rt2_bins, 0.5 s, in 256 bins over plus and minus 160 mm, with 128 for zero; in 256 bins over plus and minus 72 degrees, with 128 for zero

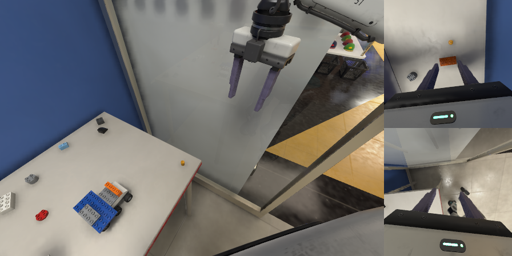R 450 -260 308, 0 0 -100, -87 -50 0, 76. L 280 738 56, 0 0 -100, 73 69 0, 61. Base. Head -15 47. Camera 147 -21 567, 66 -18 -73, -26 -97 0

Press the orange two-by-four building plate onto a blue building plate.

0 128 128 128 128 128 128 104 128 128 104 128 128 128 134 128 128 128 128 128
